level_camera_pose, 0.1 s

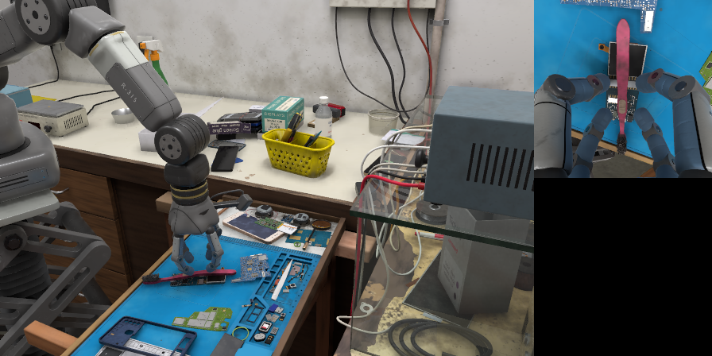R -134 481 671, 2 100 0, -60 1 -80, 35, tips 0 -24 123, 24 0 123, 0 24 124, -24 0 123. Camera 1168, -1 43 90, 100 3 0
R466620418502600500440501420035t500500500i500500500m500500500r500500500

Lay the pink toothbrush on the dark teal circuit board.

R466609418502600500440501420035t500499500
